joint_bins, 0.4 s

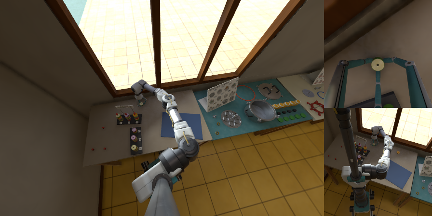R joints 74 23 -83 40 -100 79 11, 702 -198 14, 0 0 -100, -100 -9 0, 37, tips 0 -25 199, 21 12 199, -21 13 200. Torso joints 447. Base. Camera 37 -43 1094, 40 -26 -88, -55 -83 0

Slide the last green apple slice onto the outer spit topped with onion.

145 141 129 162 131 149 148 32 128 128 128 128 128 128 128 128 128 128 128 128 128
